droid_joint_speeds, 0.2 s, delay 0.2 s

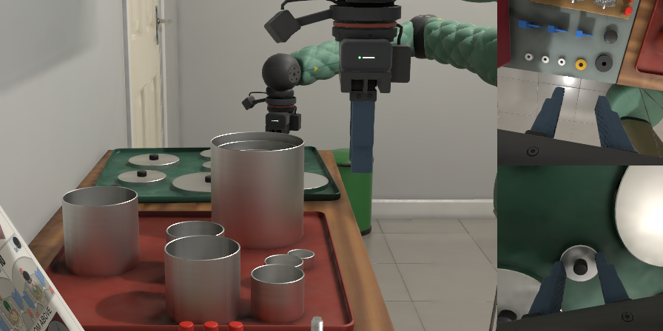R joints 97 77 -103 125 -92 84 -122, 592 -415 27, 0 0 -100, -17 -98 0, 36. L joints 43 113 -30 120 112 -95 17, 451 636 287, 0 0 -100, 1 -100 0, 38. Torso joints 488. Base. Camera 486 1470 479, 9 -97 -24, -100 -9 0

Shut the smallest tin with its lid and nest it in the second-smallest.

[0.00, 0.00, 0.00, 0.00, 0.00, 0.01, 0.00, 1.00, 0.00, 0.00, 0.00, 0.00, 0.00, 0.00, 0.00, 0.66, 0.000, 0.000, 0.000, 0.00]
